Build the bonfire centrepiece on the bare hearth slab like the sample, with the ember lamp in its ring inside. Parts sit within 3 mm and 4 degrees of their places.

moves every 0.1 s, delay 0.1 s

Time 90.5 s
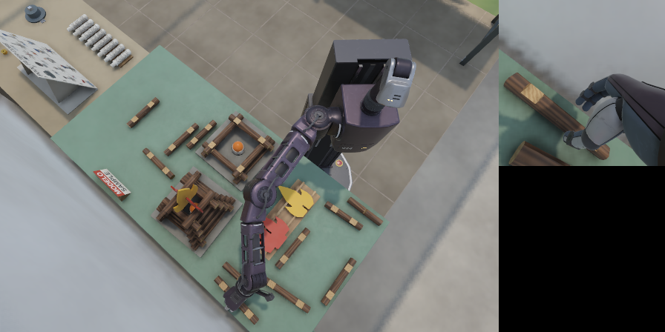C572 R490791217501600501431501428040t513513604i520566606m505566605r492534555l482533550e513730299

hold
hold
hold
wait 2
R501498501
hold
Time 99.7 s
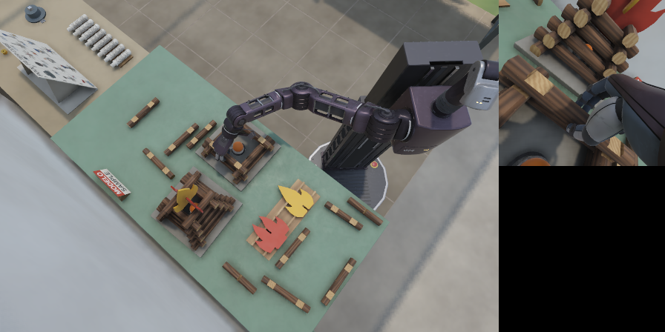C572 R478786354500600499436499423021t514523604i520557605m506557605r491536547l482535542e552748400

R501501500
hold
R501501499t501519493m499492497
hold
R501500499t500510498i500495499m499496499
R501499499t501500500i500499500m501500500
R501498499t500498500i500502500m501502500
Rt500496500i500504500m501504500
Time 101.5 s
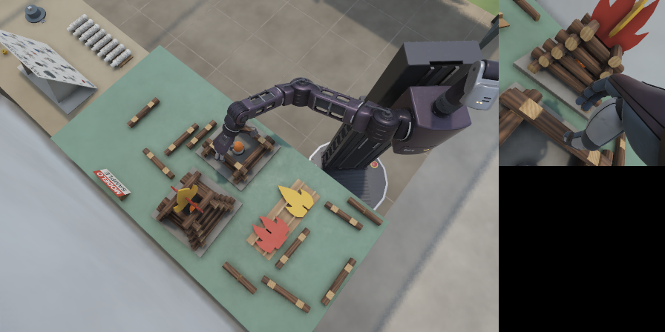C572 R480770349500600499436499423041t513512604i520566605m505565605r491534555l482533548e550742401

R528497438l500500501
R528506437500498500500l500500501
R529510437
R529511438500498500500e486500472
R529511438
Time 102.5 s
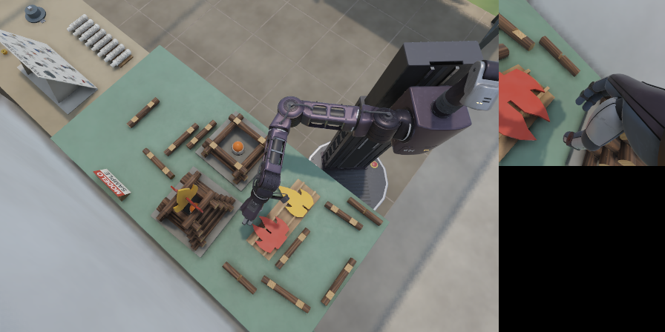C572 R508777285500600500441500420041t513512604i520566605m505565605r491534555l482533549e537731370

R528511437499498500500
R528511438
R528511438500498501500
R529511438e511492436
R528511438500498500500
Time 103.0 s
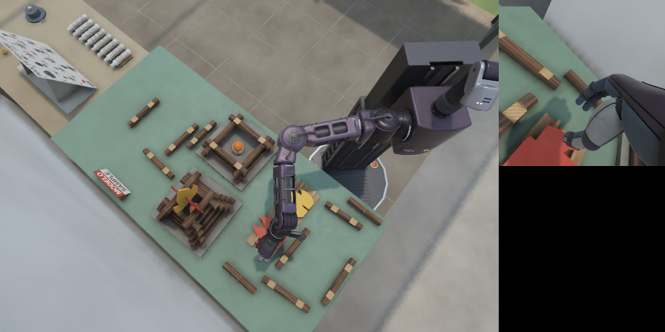C572 R521782257500600500443500418041t513512604i520566605m505565605r491534555l482533549e537727346

R528511439
R527512440499499500500
R526512444499499501500e534503441
R521511456499499501500
R514508469499499501500
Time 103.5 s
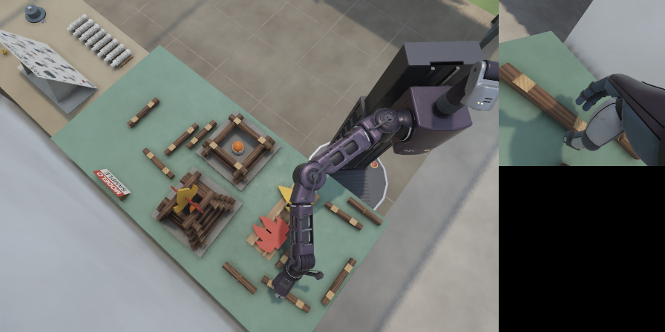C572 R534789228501600501445501417041t513512604i520566605m505565605r491534555l482533549e550727315

R506506486
hold
hold
hold
hold
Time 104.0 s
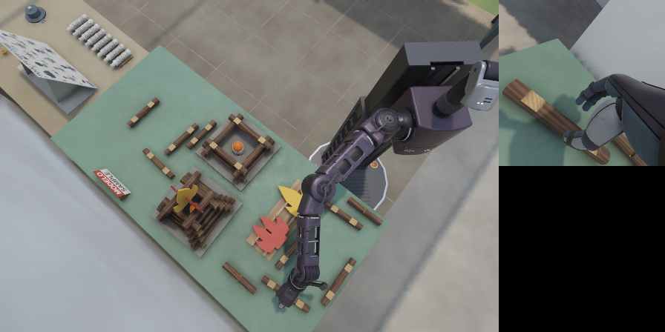C572 R536791222500600500445500416041t513512604i520566605m505565605r491534555l482533549e557729306

hold
hold
R500498502
R500498503
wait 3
R501510501t500502500i500499500m500499500l500499501
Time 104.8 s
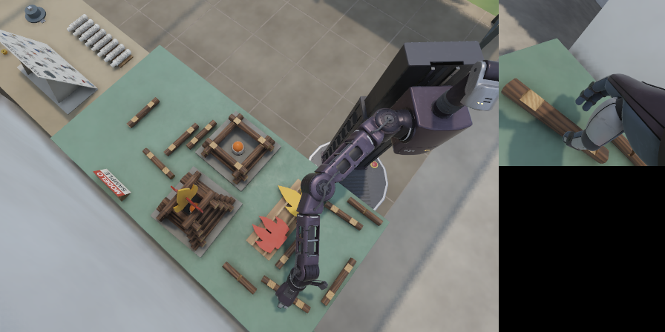C572 R536791222500600500445500416041t513512604i520566605m505565605r491534555l482533549e556729307

R501521501t500510499i499496499m500496499r500500499l500499500
R501527501t500504500i500498500m500498500r500501500l500500501
R501524500t501510499i499495500m500495499r500500498l501500498
R501516501t500502501i500497501m500496501r500500501l501500500
R502507501t500502501i500496501
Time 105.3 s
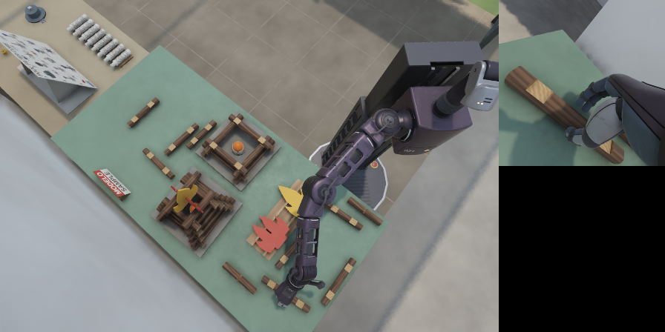C572 R536800222500600500445500416031t513519604i520563605m505562605r491534555l482533550e559734305

R501501501t499501501i500496500m500496501r500500501l500500501
Rt500504500i500494500m500495500
Rt500505500i500494500m500494500
Rt500503499i500498499m500498499
Rt501511497i500496498m500495498r500500499l500500499
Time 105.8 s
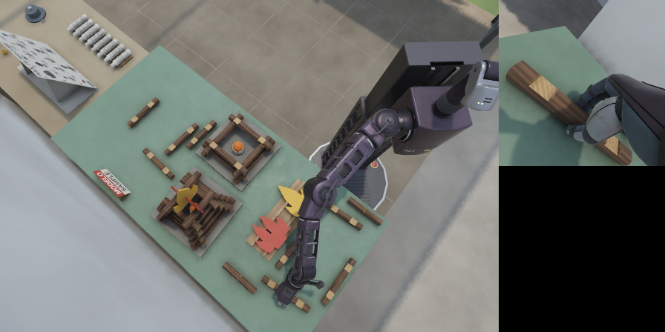C572 R536802222500600500445500416023t513521605i520557606m505557606r492534556l482533550e559735305

Rt502520493i499492497m500492496r500500497l500500498
Rt502524492i499489497m500490496l501500498
Rt502522492l501501498
Rm499489496r500500498l501501498
Ri498489497r500500498
R501497501r500500498l500500498
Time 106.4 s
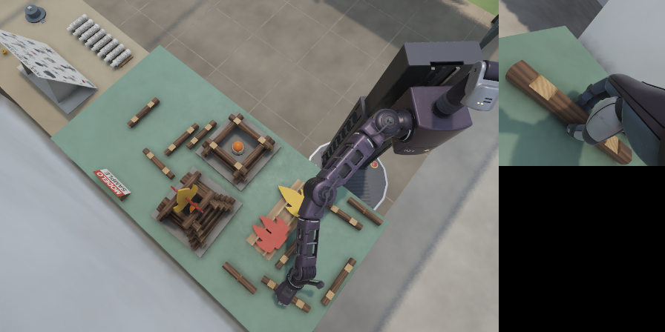C572 R536802222500600500445500416021t513523604i520557605m505557605r492534552l483534547e559735305

R501486502
R501474503r500500498l500500498
R498472509
R495476517499502499500
R488480532498504497500r500501498l500501499
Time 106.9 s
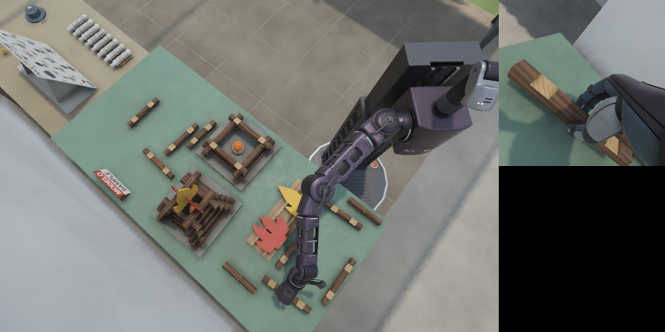C572 R536795223500600500445500416021t513524604i520557605m505557605r492534550l482534544e556731307

R483480547496507496500
R479480559494509495500
R478480564493510495500
R477480566492511496500
R477481566491511496500
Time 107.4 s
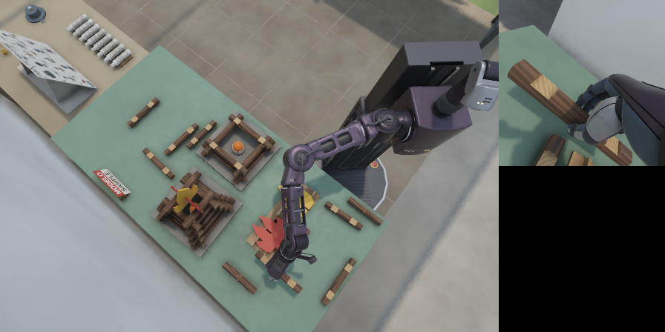C572 R527786246506599492435497424021t513524604i520557605m505557605r492534548l482535543e541727334

R477482567491512496500
R477482567492512497500e500515573
R477482565494512498500e506519567
R477482565495512498500e512520565
R477481564497512498500
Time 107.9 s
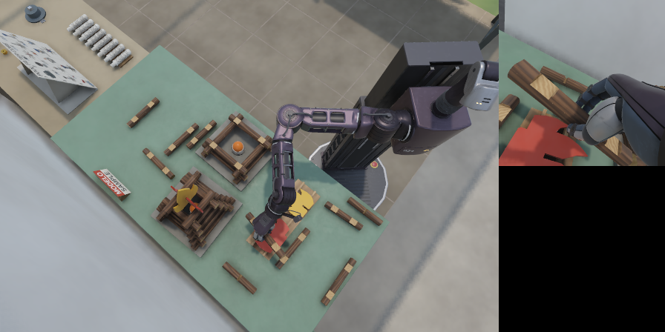C572 R514775281507597475420490441021t513524604i520557605m505557605r492534548l482535543e538733376

R477481564500513498500
R476482563504514498500
R475483563507515498500e514499531
R475486563510518497500e512492525
R475490563512521497500e510472522
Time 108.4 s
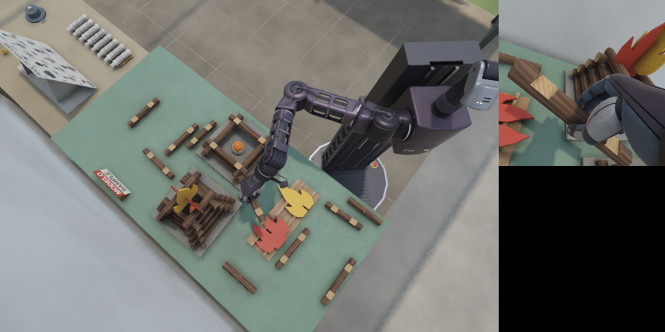C572 R503767309504597476409493459021t513524604i520557605m505557605r492534548l482535543e545734394

R475496564513525497500e510456518
R475500565512528498500e509452512
R476504563510530498500e509464509
R477508564508532499500e507470504
R478512564506533499500e504475499
